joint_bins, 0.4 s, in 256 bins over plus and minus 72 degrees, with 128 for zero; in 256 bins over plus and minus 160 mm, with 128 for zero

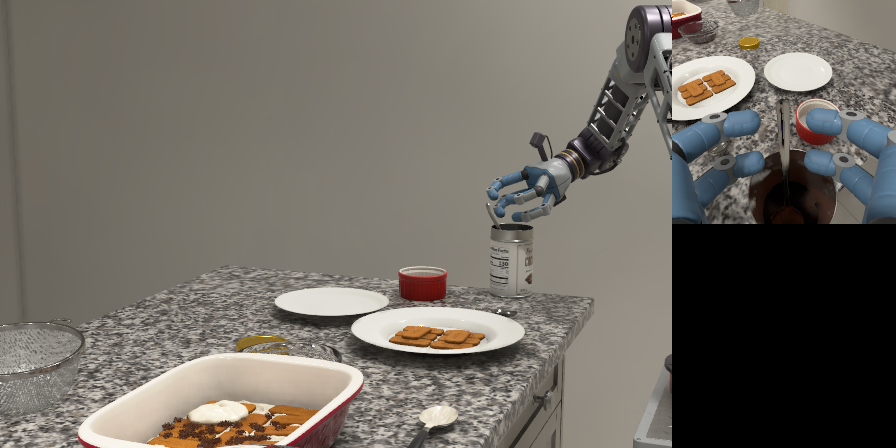R joints 64 45 83 56 92 -44, 699 -411 1079, 59 69 -42, 76 -64 0, 32, tips 18 -24 131, 18 24 131, -18 24 131, -18 -24 130. Torso joints 433. Camera 210 1532 1403, 38 -91 -17, -92 -39 0

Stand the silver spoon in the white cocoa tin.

130 123 122 124 132 135 66 128 128 128 128 128 128 128 128 128 128 128 128 128
